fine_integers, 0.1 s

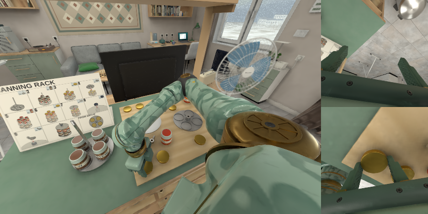R 325 -183 23, -16 -7 -98, 43 -90 0, 54. L 443 315 309, 43 -1 -90, -1 100 -1, 110. Base. Head -52 39. Camera 160 -67 489, 48 -61 -63, -78 -62 0
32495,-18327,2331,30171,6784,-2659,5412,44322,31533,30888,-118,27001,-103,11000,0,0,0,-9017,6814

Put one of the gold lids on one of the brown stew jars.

32483,-18282,2765,30171,6784,-2660,4169,44326,31530,30889,-119,26999,-102,11000,5,-1,1,-9012,6815
